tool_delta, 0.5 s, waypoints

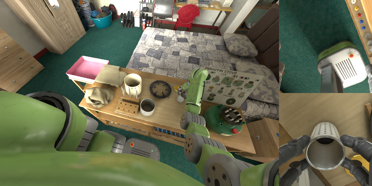R 379 691 413, 0 100 0, -71 0 71, 41, tips 19 -29 146, 18 29 146, -18 28 146, -18 -28 146. L -495 732 117, 0 100 0, 70 0 71, 126, tips 18 74 147, 18 -74 147, -18 -74 147, -18 74 147. Base. Camera 781, 0 85 53, 100 0 0

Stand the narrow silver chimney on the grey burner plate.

R476357390500500500485t499517495i500476493m500476492r500523493 L500500500 B500500500
